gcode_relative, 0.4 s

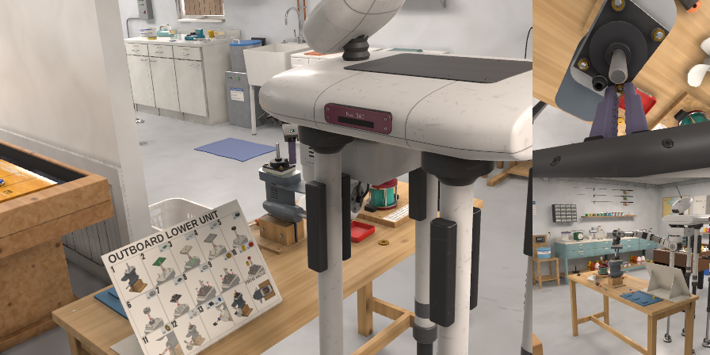R 716 -316 283, 0 0 -100, 77 -63 0, 9. Base. Camera -610 892 858, 73 -60 -33, -65 -75 -7

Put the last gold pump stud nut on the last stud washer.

G91 G1 X0.6 Y0.8 Z2.0 A-0.1 B0.1 C-0.2 S22.3
